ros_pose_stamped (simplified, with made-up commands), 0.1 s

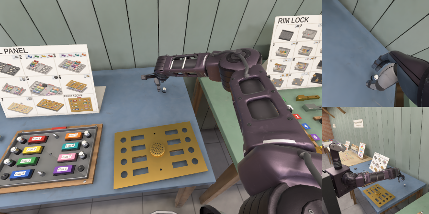R 654 -221 68, 0 0 -100, 97 -23 0, 33, tips 13 17 104, 20 62 105, 5 62 105, -8 34 56, -18 33 50. Base. Camera 124 -30 566, 61 -24 -76, -36 -93 0
pose: {position: {x: 0.6542, y: -0.2206, z: 0.0680}, orientation: {x: -0.783, y: -0.622, z: 0.001, w: 0.002}}
gripper: {position: 0.0328}
thumb: {thumb_x: 0.0127, thumb_y: 0.0166, thumb_z: 0.1044}
index: {index_x: 0.0198, index_y: 0.0618, index_z: 0.1052}
middle: {middle_x: 0.0053, middle_y: 0.0622, middle_z: 0.1052}
ring: {ring_x: -0.0083, ring_y: 0.0338, ring_z: 0.0558}
little: {little_x: -0.0179, little_y: 0.0331, little_z: 0.0505}
base: {forward: 0.0000, left: 0.0000, turn_left: 0.000}

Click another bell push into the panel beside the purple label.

pose: {position: {x: 0.6736, y: -0.2567, z: 0.0551}, orientation: {x: -0.793, y: -0.610, z: 0.000, w: 0.002}}
gripper: {position: 0.0323}
thumb: {thumb_x: 0.0128, thumb_y: 0.0170, thumb_z: 0.1042}
index: {index_x: 0.0198, index_y: 0.0619, index_z: 0.1052}
middle: {middle_x: 0.0053, middle_y: 0.0616, middle_z: 0.1048}
ring: {ring_x: -0.0084, ring_y: 0.0343, ring_z: 0.0554}
little: {little_x: -0.0177, little_y: 0.0331, little_z: 0.0505}
base: {forward: 0.0002, left: 0.0001, turn_left: 0.000}
